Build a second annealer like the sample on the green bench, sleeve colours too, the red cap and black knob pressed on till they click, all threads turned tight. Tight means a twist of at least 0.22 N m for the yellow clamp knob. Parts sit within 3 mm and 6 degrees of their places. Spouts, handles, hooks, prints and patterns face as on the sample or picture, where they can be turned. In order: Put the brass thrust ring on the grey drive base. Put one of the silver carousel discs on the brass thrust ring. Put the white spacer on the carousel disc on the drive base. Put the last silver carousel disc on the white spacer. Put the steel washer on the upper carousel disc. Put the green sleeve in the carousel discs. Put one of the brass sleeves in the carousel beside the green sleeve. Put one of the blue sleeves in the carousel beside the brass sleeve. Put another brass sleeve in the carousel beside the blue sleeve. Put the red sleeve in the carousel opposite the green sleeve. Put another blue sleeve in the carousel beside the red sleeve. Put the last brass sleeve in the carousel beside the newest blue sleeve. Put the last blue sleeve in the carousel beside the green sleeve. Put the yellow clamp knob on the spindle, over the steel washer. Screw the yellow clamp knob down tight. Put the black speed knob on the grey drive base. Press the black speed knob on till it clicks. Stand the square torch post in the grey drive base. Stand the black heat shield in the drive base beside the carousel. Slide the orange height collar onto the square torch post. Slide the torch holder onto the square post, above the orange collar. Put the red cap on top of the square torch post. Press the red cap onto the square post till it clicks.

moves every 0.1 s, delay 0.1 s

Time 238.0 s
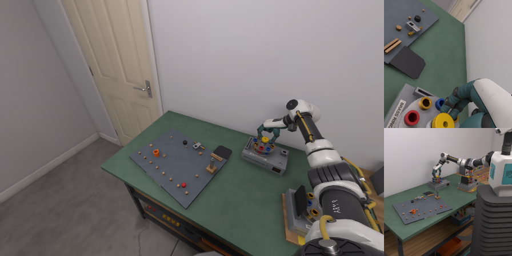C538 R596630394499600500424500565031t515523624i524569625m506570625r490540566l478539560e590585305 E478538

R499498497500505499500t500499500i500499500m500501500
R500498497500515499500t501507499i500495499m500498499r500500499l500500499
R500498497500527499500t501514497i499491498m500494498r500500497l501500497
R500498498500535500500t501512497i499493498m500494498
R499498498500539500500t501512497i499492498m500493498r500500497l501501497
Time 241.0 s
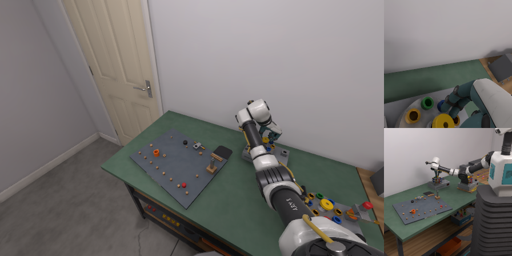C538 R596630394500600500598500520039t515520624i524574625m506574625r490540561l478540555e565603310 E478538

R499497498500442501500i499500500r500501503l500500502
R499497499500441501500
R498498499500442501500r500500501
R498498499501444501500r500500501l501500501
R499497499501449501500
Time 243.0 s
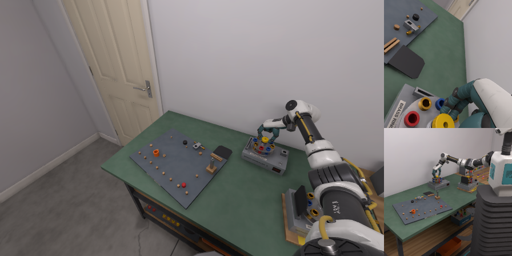C538 R596630394500600499433501574027t515526624i524568625m506568625r490540563l479539557e594587301 E478538

R498498498501541500500m499488496r500500497l500500498
R498498498501542500500r500500497l500500498
R498498498500544500500
R499498498500546500500t504520494r500501497l500501498
R499498498500549500500
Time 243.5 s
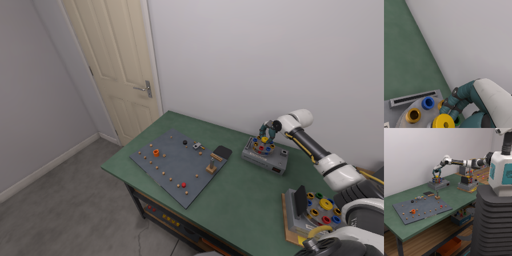C538 R596630394500600500486500599026t514526624i524567625m506568625r490540559l479540554e602588289 E478538

R499498499500554500500
R499498499499558500500r499501499l500501499
R499498499499559499500
R499498499499560499500
R499498498499559499500r500502499
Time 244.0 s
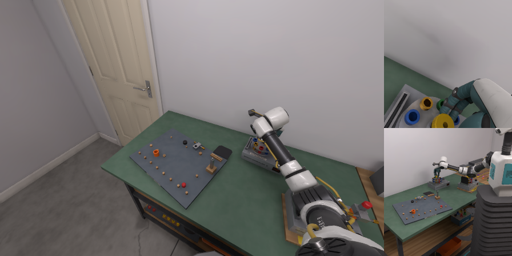C538 R596630394499600500564501577026t516526624i524567625m506567625r490541557l478541552e582604298 E478538

R499498498499557500500
R498498498499549499500
R498498498499543499500
R499498498499534500500
R499497498499521500500
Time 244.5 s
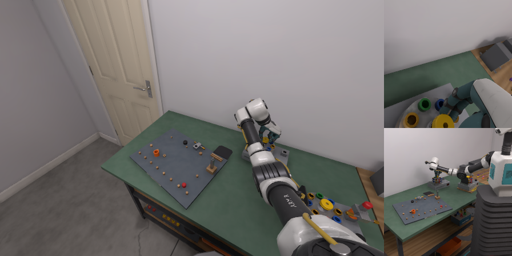C538 R597630394500600500600500492026t515525624i524567625m506566625r490543556l478542551e558598317 E478538

hold
hold
hold
Rt501514497i499494499m500493498
R499498498500498500500t500503500i500499500m500498500
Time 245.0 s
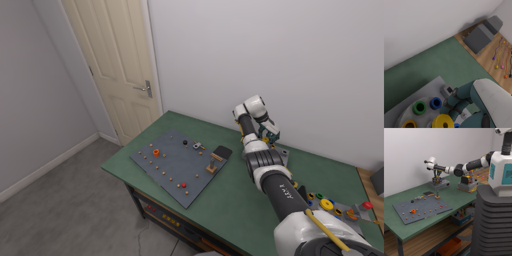C538 R596630394500600499597500474026t515525624i524567625m506566625r490543556l478542551e554591321 E478538

Rt500498500i500501500m500501500
R499498498500498500500t500496500i500503500m500503500
R499498498501493500500t500495500i500506500m500507500r500499501l500500501
R499498498501484500500t500495500i500506500m500507499r500498504
R500498498500471500500t500498500i499504500m500504499r500499503l501498505
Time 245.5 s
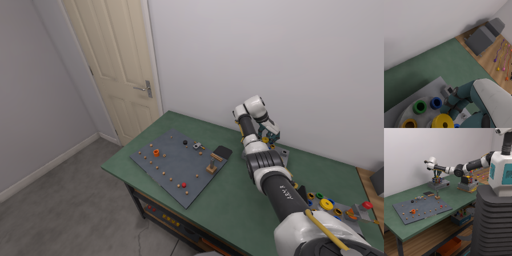C538 R596630394500600500598500478034t515521624i524571625m506570626r490543556l478542552e555593320 E478538

R500498498500460500500r500499506l500499503
R500498498500452500500r500499505
R500498498501446500500r500500504l501498503
R499497499501443501500r500500502l501499504
R499497499500442501500r500500502l501499503
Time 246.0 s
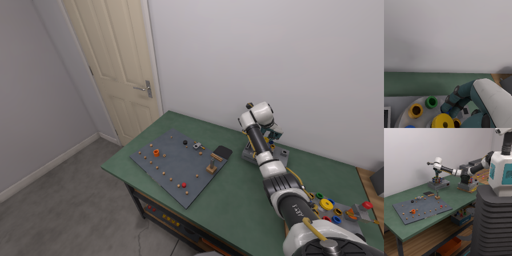C538 R597630394500600500591500541040t515519624i523574625m506574625r490541564l478540556e570605306 E478538

R499497499500442501500
R499498499500443501500l500500501
R499498499501446501500
R499497499501451501500
R500497500501455501500
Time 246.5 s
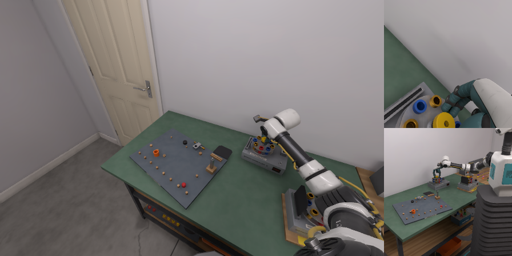C538 R596630394500600499521501598040t515519624i523574625m506574625r490541565l479539559e598594290 E478538

R500497500501458501500
R501497501500459501500
R501497500500460501500t500505500i500495500m500496500
R499498500500461501500
R499499499501464500500t500505500i500495500m500496500
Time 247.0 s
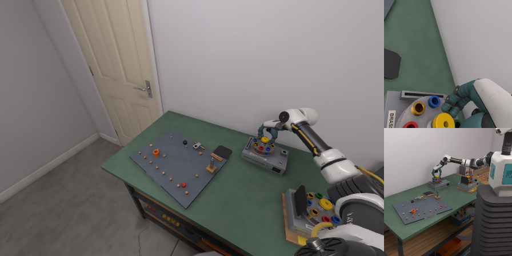C538 R596630394500600499454501589038t515520624i523573625m506574625r490541566l479539559e599587295 E478538

R499498499501467500500t500504500i500495500m500496500
R498498498501474500500t499504500i501500500m500496500
R497498497500485500500t499499500m500496500
R498498497500500499500t500506499i500497500m500499500
R500498497500511499500t501515496i499493498m500497498r500500498l500501498
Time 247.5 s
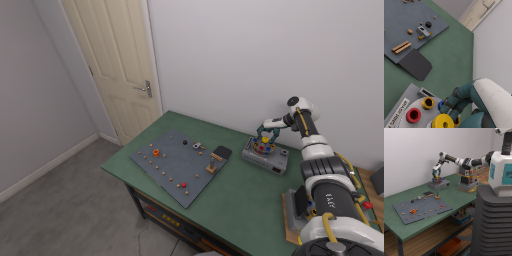C538 R596630394499600500419499558030t516524625i524570625m506568625r490541566l479539559e588584308 E478538

R501498497500522499500t501518495i499492498m500496498r500500497l501500497
R500498498500532500500t501513496i499494498l501501497
R499498498500538500500t502514496i499493498m500494498r500500497l501501497
R498498498500540500500t502514496i498492498m500493498r500500497
R498497498500541500500t502516496i498491498m500492498l500500498
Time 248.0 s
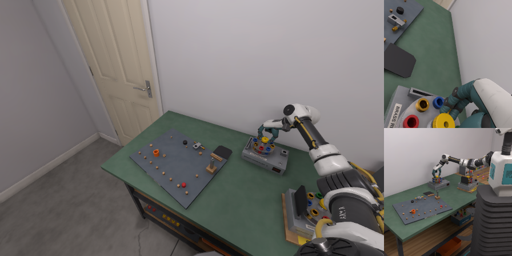C538 R596630394500600499440501580027t515526624i524568625m506569625r490541563l479540556e598587296 E478538

R498497499501542500500t502518495i498490498m500491497r500500497l500500498
R498497499501544500500t503519495l500500498
R498498499500547500500t503520494i499489497r500501497l500501498
R499498499500550500500l500501498
R499498499500554500500m499491497
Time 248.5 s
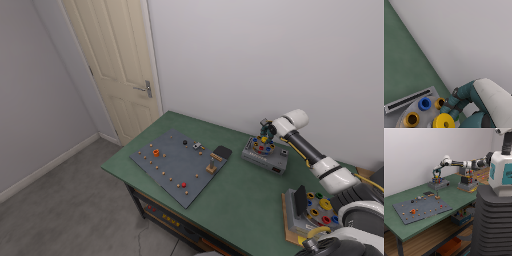C538 R596630394500600500511500599026t515527624i524568625m506568625r490541558l479540553e600591289 E478538

R499498499500558500500r500501499l500501499
R499498499499560500500
R500498499499560500500
R500497499499559500500
R499497498499555499500
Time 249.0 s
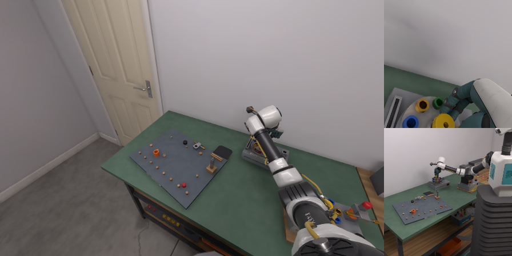C538 R596630394499600501586501552026t516526624i524567625m506567625r490542556l478542551e575606303 E478538

R499497498499547499500
R499497498499541499500
R500497498499532500500t501512498i499495499m500496499
Rt500501500i500499500m500499500
R499497497500505500500t500498500i500502500m500502500
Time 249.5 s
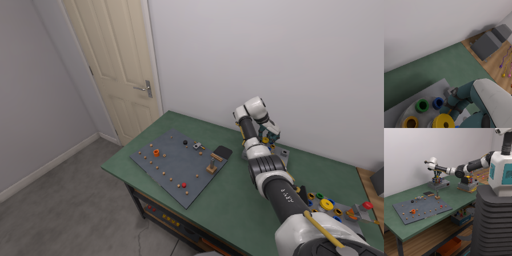C538 R596630394500600500599500484026t515526624i524567625m505567625r490542556l478542551e555593320 E478538

Rt501497500i500504500m500504500
R499498498500496500500t501495500i500506500m500506500r500499502l500499501
R499498499500489500500t500495500r500497503l501498503
R499498499500479500500t500497500r500499506l501498506
R499498498500466500500i499501500m501501500r500499504
